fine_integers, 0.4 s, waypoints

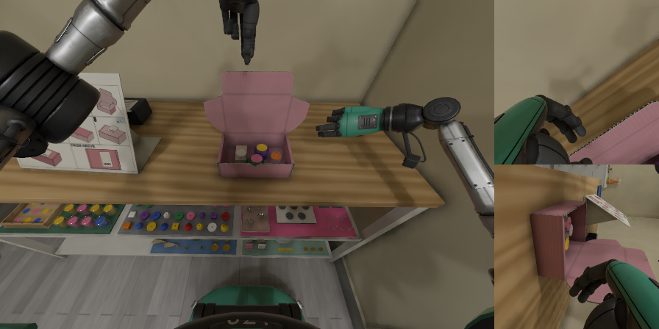R 561 -258 126, 77 18 -62, -20 98 4, 42, tips 15 18 124, 23 75 125, 6 75 126, -10 40 66, -21 39 60. L 596 0 321, 3 0 -100, -100 1 -3, 26, tips 15 -27 125, 24 -68 126, 6 -67 126, -10 -40 66, -22 -39 60. Base. Head 0 41. Camera 138 0 441, 66 0 -75, 0 -100 0
56145,-25845,12606,-1980,22322,1556,4183,1483,1841,12403,2338,7535,12534,628,7512,12554,-961,4015,6590,-2127,3909,5956,59552,-22,32082,-21906,22212,-290,2602,1512,-2652,12455,2403,-6761,12558,644,-6745,12555,-969,-4023,6636,-2158,-3920,5960,0,0,0,9,7191

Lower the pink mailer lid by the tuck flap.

56179,-25834,12533,-1981,22331,1558,4191,1490,1816,12403,2335,7542,12532,625,7459,12549,-971,4012,6515,-2111,3929,5948,61356,-8,28306,-21779,22252,-381,2608,1523,-2625,12461,2320,-6785,12550,612,-6798,12542,-1021,-4025,6626,-2134,-3940,5927,-8,10,1,-17,7192
